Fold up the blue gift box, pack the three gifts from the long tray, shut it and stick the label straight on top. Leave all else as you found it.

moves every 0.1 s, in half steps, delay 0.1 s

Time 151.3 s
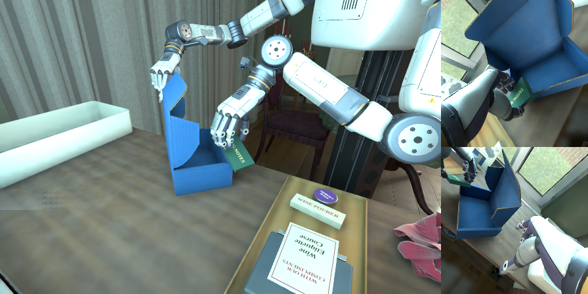C528 R459553434501599489470490405069t515489624i515604624m506544574r490540566l479539559e516508526 L506565382501600500589499546048t515483624i521418625m504422625r488421621l472424609e595548352

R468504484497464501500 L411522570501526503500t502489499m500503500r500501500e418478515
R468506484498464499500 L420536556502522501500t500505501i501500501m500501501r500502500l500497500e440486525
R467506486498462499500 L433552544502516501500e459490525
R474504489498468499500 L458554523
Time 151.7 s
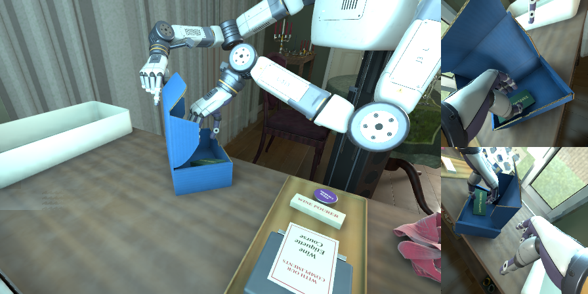C528 R452554430504599488495488401069t515489624i515604624m506544574r490540566l479539559e510508516 L488570395501600500595499531038t515477624i521424625m504424625r488422621l472422609e578545356

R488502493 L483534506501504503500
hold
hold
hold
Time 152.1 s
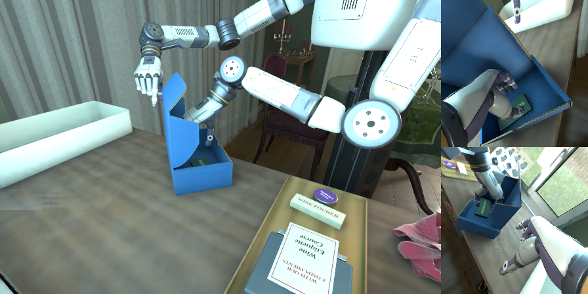C528 R450554429506599488506488401069t515489624i515604624m506544574r490540566l479539559e506508508 L484576396500600500596500528044t515483625i521423626m504423626r488423621l472421609e576544358

hold
R487504495500488500500 L502514490501494496500t500502500i500499500m500499500r500498500l500499500
R478506490498474499500 L507526481503488492500t500509500i500492500m500491500r500491500l501492500
R472504483498466499500 L510536474503484491500
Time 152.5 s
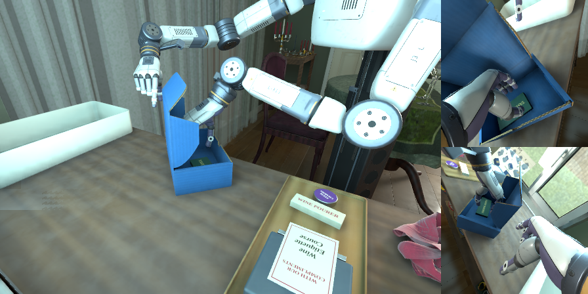C528 R448554429506599488511488401069t515489624i515604624m506544574r490540566l479539559e506508507 L485577395501600500595498531046t515484625i521422626m504423626r488422621l472420609e576544358

R473506486498470499500 L508538473503486492500
R484502492498480499500 L506536483501490496500l500498500
L503534492
L503528499497498508500
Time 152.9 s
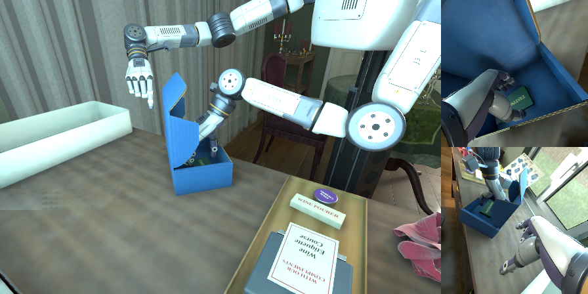C528 R444555426509599488528486405069t515489624i515604624m506544574r490540566l479539559e500504492 L486585391505600503592494539062t515492625i521415626m504415626r488414621l473412609e579545358

L504526501494500511500
L504518501497500509500
hold
hold
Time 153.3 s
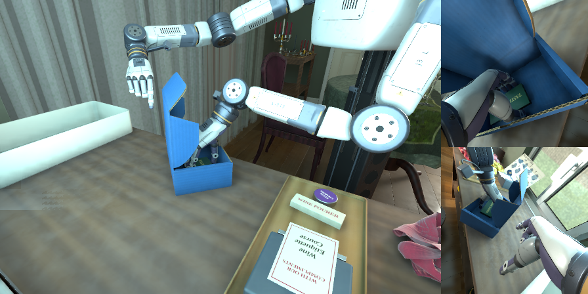C528 R444555427509599488528486405069t515489624i515604624m506544574r490540566l479539559e500504492 L487589391500600500592500539062t515492625i521415626m504415626r488414621l473412609e582546358

Lt500495500i500504500m500505500r500505500l500505500
Li500508500l500509500
Li500504500m500505500r500505500l500503500
Lt500496500i500505500m500505500r500505500l500503499
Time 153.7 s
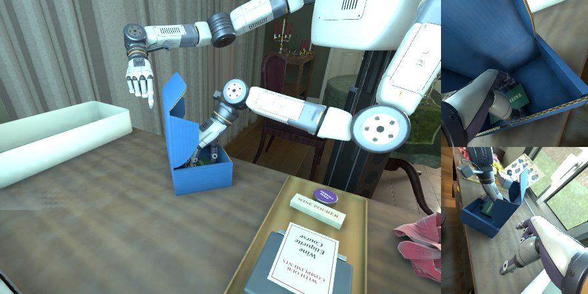C528 R444555427509599488528486405069t515489624i515604624m506544574r490540566l479539559e500504492 L487589391500600500592500539054t515488625i521420626m504419626r488418621l473419610e582546358

Lt500498500i499502500m500501500r500506500l500504500
Lt501493499i499504499
Lt501488499i499506499m500501499r500501500
Li500505499m500502499
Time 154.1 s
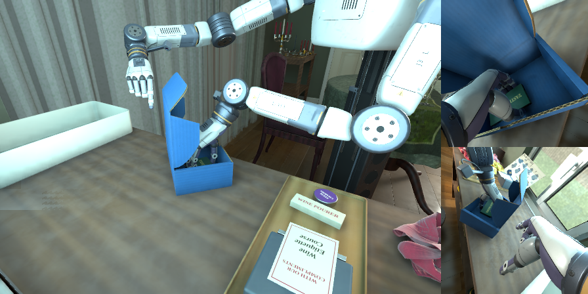C528 R444555427509599488528486405069t515489624i515604624m506544574r490540566l479539559e500504493 L487589391500600500592500539052t515488625i521421626m504420626r488422622l473423610e582546358

Lt500487498i500507499m500504499l500502500
Li500508499
hold
Lt499488499
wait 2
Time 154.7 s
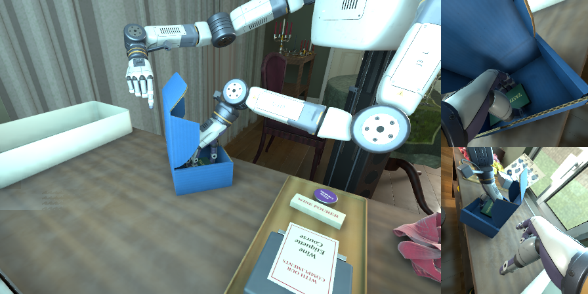C528 R444555427509599488528486405069t515489624i515604624m506544574r490540566l479539559e500504493 L487589391500600500592500539051t515487624i521421625m504421625r488421622l473425610e582546358

L493498514500504500500
L485496531500508500500
L479496539500510500500
L478500537498510499500
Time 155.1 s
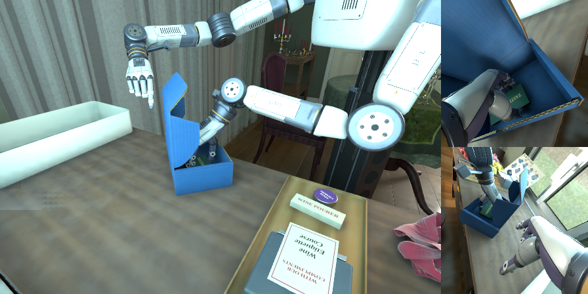C528 R445555427509599488528486405069t515489624i515604624m506544574r490540566l479539559e500504493 L485589395500600500593500536051t515487624i521421625m504421625r488421622l473425610e580546360

L481502536500510500500
L485502531500510500500t500491499i500506500m500502500
L491500520t500497500i500502500m500501500r500501500
Lt500501500i500499500m500499500r500499500l500499500
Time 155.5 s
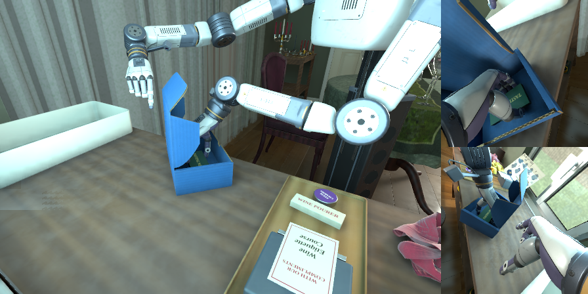C528 R444555427509599488528486405069t515489624i515604624m506544574r490540566l479539559e500504493 L481589402500600500596500529051t515487624i521421626m503421625r488421622l473425610e576545364

Lt500503500i500497500m500497500r500496500l500496500
Lt500505500i500495500m500495500r500494500l500494500
Lt500507500i500492500m500493500r500492500l500487500
Lt500505500i500494500
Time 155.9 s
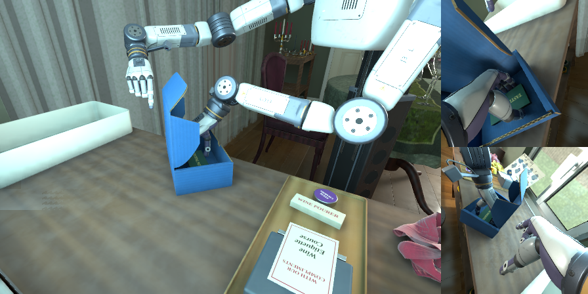C528 R444555427509599488528486405069t515489624i515604624m506544574r490540566l479539559e500504493 L481589402500600500596500529059t515491624i521417626m503417625r488417622l472420610e575545364

Lt500502500
hold
Ll500498499
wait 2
L500496500
L502476501e495496490
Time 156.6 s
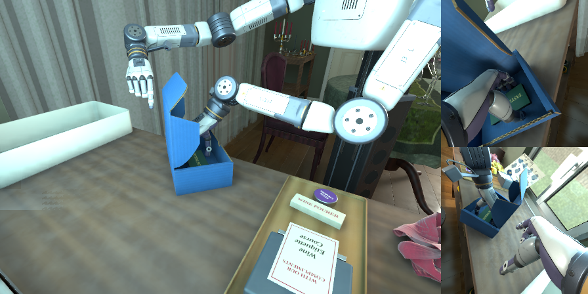C528 R444555427509599488528486405069t515489624i515604624m506544574r490540566l479539559e500504493 L481589402500600500596500529067t515494624i521412626m503413625r488412622l473413610e575545364

L506448502
L509424503
L515416501500502500500t500499500i500499500r500501500l499497499
R500500500 L535420487500510500500t501495500i500502500m501502500
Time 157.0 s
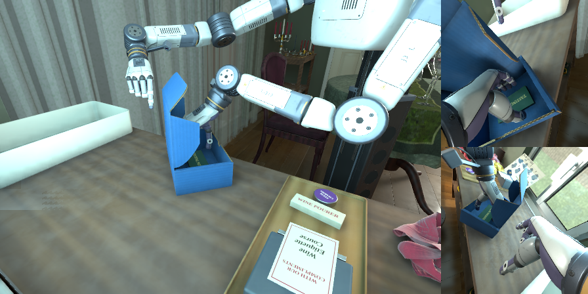C528 R444555427509599488528486405069t515489624i515604624m506544574r490540566l479539559e500504492 L482578402500600500596500529067t515494624i521412626m503413625r488412622l473414610e574544363

L555432471500518500500t500498500l499498499
L578454456500526500500t500496500i500502500r500501500
L589472448500532500500t500501500i500501500r500501500l500501500e568498408
L597492444501536498500l500501500
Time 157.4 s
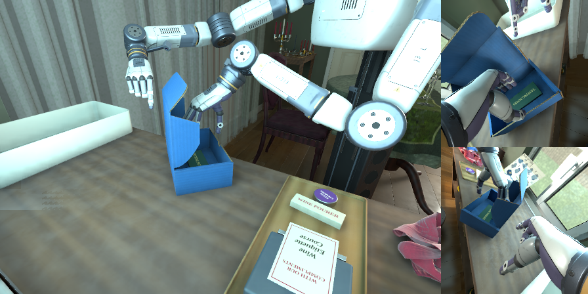C528 R444555427509599488528486405069t515489624i515604624m506544574r490540566l479539559e500504492 L492566398499600500598501519062t515491624i521414626m504414625r488413622l473415610e579545354

L598502442501536498500t500501500l499496499
L595514443501534498500
L595518443500534500500
L595520443500534500500l500500499
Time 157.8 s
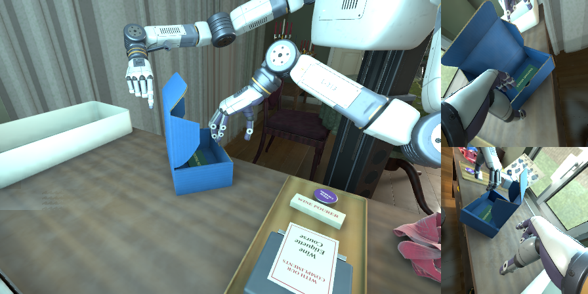C528 R444555427509599488528486405069t515489624i515604624m506544574r490540566l479539559e500504492 L511566386500600500600500494062t515492624i521414626m504415625r488414622l473415610e598542334

L598520442501534498500l500500499
L596520441501534498500l500501500
L595520443501534498500l499496499
L595520443500534500500
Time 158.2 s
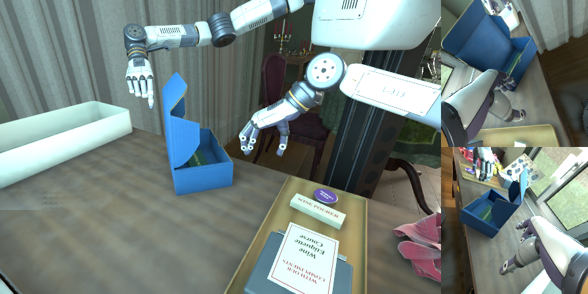C528 R444555426509599488528486405069t515489624i515604624m506544574r490540566l479539559e500504492 L531569375500600500596500471062t515492624i521414626m504415625r488414622l474417611e618527315

L597520444500534500500
L595518443500534500500l500501500
L593518444501534498500l500500499
L577516452501528498500l500501500
